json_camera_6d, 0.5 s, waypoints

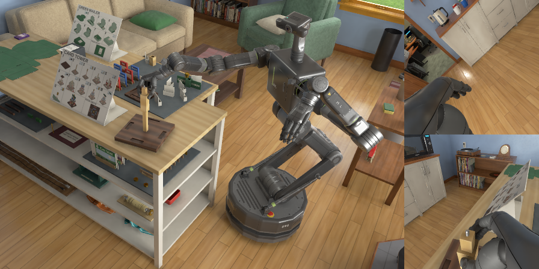R -276 -189 1786, -27 96 4, -93 -27 25, 27, tips 15 25 124, 24 67 125, 6 67 125, -10 43 56, -22 42 51. L 362 -8 1526, -7 79 61, 66 -42 62, 96, tips 15 12 123, 21 -106 124, 4 -106 125, -13 -107 122, -28 -104 102. Base. Camera 1183, 7 -79 -60
{"right": {"position": [-0.276, -0.189, 1.786], "rotation": [-0.251, -0.030, -0.968, -0.930, -0.270, 0.249], "gripper": 0.027, "thumb": [0.015, 0.025, 0.124], "index": [0.024, 0.067, 0.125], "middle": [0.006, 0.067, 0.125], "ring": [-0.010, 0.043, 0.056], "little": [-0.022, 0.042, 0.051]}, "left": {"position": [0.362, -0.008, 1.526], "rotation": [-0.749, -0.445, 0.492, 0.659, -0.419, 0.624], "gripper": 0.096, "thumb": [0.015, 0.012, 0.123], "index": [0.021, -0.106, 0.124], "middle": [0.004, -0.106, 0.125], "ring": [-0.013, -0.107, 0.122], "little": [-0.028, -0.104, 0.102]}, "base": [0.000, 0.000, 0.000]}

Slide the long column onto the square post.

{"right": {"position": [-0.283, -0.112, 1.844], "rotation": [-0.251, -0.031, -0.967, -0.930, -0.269, 0.250], "gripper": 0.013, "thumb": [0.015, 0.037, 0.122], "index": [0.022, 0.060, 0.123], "middle": [0.006, 0.061, 0.123], "ring": [-0.010, 0.043, 0.056], "little": [-0.022, 0.042, 0.051]}, "left": {"position": [0.363, -0.008, 1.526], "rotation": [-0.749, -0.444, 0.492, 0.659, -0.419, 0.625], "gripper": 0.096, "thumb": [0.015, 0.012, 0.123], "index": [0.021, -0.106, 0.124], "middle": [0.004, -0.106, 0.125], "ring": [-0.013, -0.107, 0.122], "little": [-0.028, -0.104, 0.102]}, "base": [0.000, 0.000, 0.000]}
